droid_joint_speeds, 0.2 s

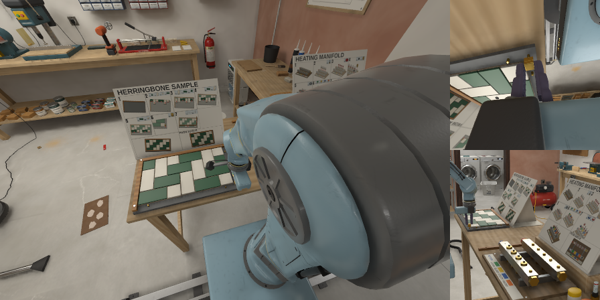R joints 59 -12 63 145 3 49 69, 298 48 50, 1 -1 -100, -100 1 -1, 14. Torso joints 406. Base. Head -15 47. Camera 17 165 533, 66 -17 -73, -25 -97 0

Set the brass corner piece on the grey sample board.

[0.02, 0.02, 0.02, 0.00, -0.01, -0.02, 0.02, 0.88, 0.000, 0.000, 0.000, 0.00, 0.00, 0.00]
